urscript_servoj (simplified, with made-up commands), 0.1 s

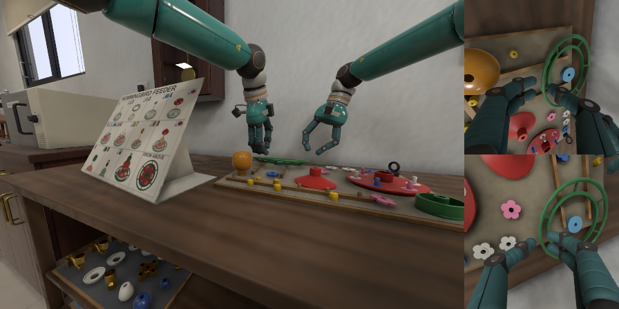R joints 121 64 -100 51 -50 74 135, 681 -303 77, 10 33 -94, 60 73 32, 17, tips 0 -17 146, 12 16 147, -12 16 147. L joints 131 23 -96 57 -78 57 22, 656 -129 85, 33 -27 -90, 68 -59 43, 16, tips 0 18 145, 12 -16 146, -12 -16 146. Torso joints 366. Base. Head -3 10. Camera 186 -5 145, 98 -5 -17, -5 -100 0
right: servoj([2.1047, 1.1199, -1.7533, 0.8965, -0.8687, 1.2866, 2.3499])
right: rq_move(222)
right: set_thumb([0.000, -0.017, 0.146])
right: set_index([0.012, 0.016, 0.147])
right: set_middle([-0.012, 0.016, 0.147])
left: servoj([2.2880, 0.3981, -1.6741, 1.0030, -1.3677, 0.9964, 0.3902])
left: rq_move(222)
left: set_thumb([0.000, 0.018, 0.145])
left: set_index([0.012, -0.016, 0.146])
left: set_middle([-0.012, -0.016, 0.146])
set_torso([0.366])
set_base([0.000, 0.000, 0.0000])
set_head([-0.0518, 0.1719])

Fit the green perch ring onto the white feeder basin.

right: servoj([2.0748, 1.1087, -1.7485, 0.8946, -0.8700, 1.2546, 2.3324])
right: rq_move(221)
right: set_thumb([0.000, -0.018, 0.145])
right: set_index([0.012, 0.017, 0.146])
right: set_middle([-0.012, 0.017, 0.146])
left: servoj([2.2711, 0.3589, -1.6855, 0.9604, -1.3841, 0.9785, 0.4067])
left: rq_move(220)
left: set_index([0.012, -0.016, 0.147])
left: set_middle([-0.012, -0.016, 0.147])
set_base([0.000, 0.000, -0.0001])
